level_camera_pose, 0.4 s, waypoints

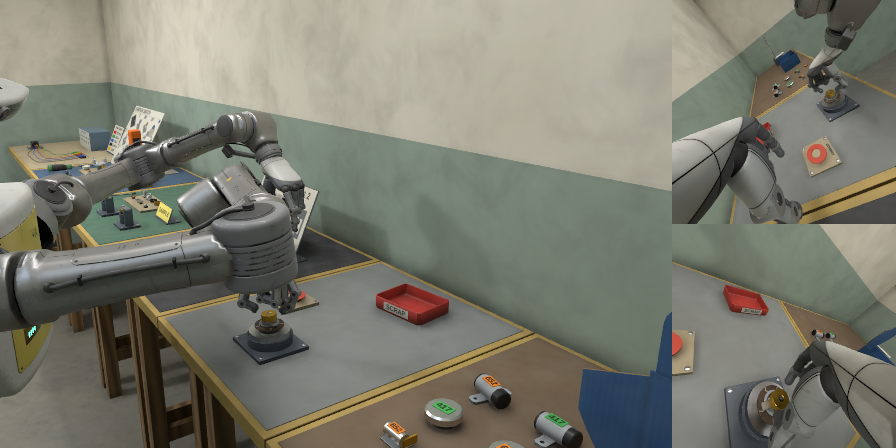R -131 486 1040, 0 100 0, 98 0 -22, 24, tips 15 23 122, 17 79 123, 7 47 80, -11 43 72. L -126 397 1330, 1 100 -2, -68 2 74, 44, tips 12 -9 134, 16 -93 135, 7 -47 80, -10 -43 71. Base. Camera 556, 0 29 96, 100 1 0
R467621510500600500598500478024t500500500i500500500m500500500r500500500 L469599582501600498432502574044t500500500i500500500m500500500r500500500 B500500500

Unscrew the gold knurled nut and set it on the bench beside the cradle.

R467626510500600500593500463024 Lr500500499
